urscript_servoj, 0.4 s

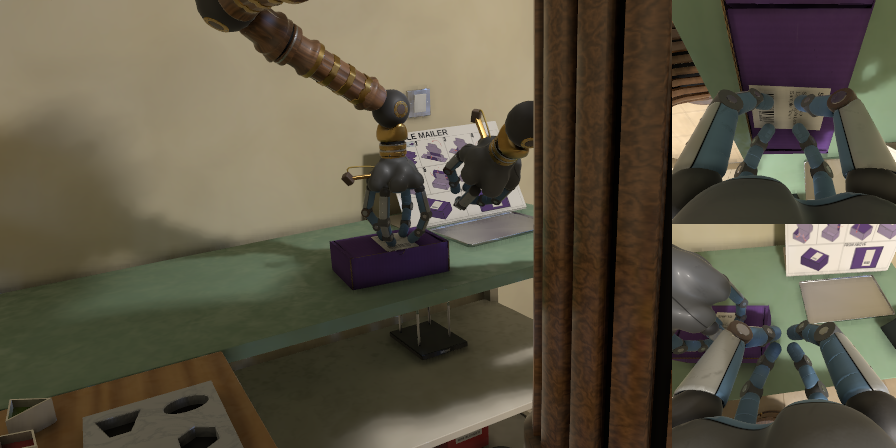R joints 62 46 -122 137 -15 -90 -152, 577 -92 1026, 82 2 -57, -39 -71 -58, 20, tips 0 -19 179, 20 0 179, 0 20 179, -19 0 179. L joints 23 93 -122 100 86 -58 -56, 634 51 940, 2 0 -100, 69 72 1, 48, tips 0 33 178, 34 0 179, 0 -34 179, -33 0 178. Torso joints 465. Base. Camera -524 498 1299, 94 -25 -25, -28 -96 -9
servoj([1.0813, 0.8078, -2.1253, 2.3946, -0.2539, -1.5757, -2.6572]) # right
rq_move(229) # right
set_thumb([0.000, -0.019, 0.179]) # right
set_index([0.020, 0.000, 0.179]) # right
set_middle([0.000, 0.020, 0.179]) # right
set_ring([-0.019, 0.000, 0.179]) # right
servoj([0.3936, 1.6264, -2.1321, 1.7428, 1.5045, -1.0086, -0.9773]) # left
rq_move(192) # left
set_thumb([0.000, 0.033, 0.178]) # left
set_index([0.034, 0.000, 0.179]) # left
set_middle([0.000, -0.034, 0.179]) # left
set_ring([-0.033, 0.000, 0.178]) # left
set_torso([0.465])
set_base([0.000, 0.000, 0.0000])

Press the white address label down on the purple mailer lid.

servoj([1.0812, 0.8080, -2.1245, 2.3958, -0.2532, -1.5764, -2.6577]) # right
rq_move(201) # right
set_thumb([0.000, -0.033, 0.179]) # right
set_index([0.033, 0.000, 0.179]) # right
set_middle([0.000, 0.032, 0.179]) # right
set_ring([-0.033, 0.000, 0.179]) # right
servoj([0.4004, 1.6285, -2.1213, 1.7435, 1.5259, -1.0185, -0.9952]) # left
rq_move(158) # left
set_thumb([0.000, 0.051, 0.180]) # left
set_index([0.047, 0.000, 0.179]) # left
set_middle([0.000, -0.047, 0.179]) # left
set_ring([-0.053, 0.000, 0.179]) # left
set_base([0.000, 0.000, 0.0005])
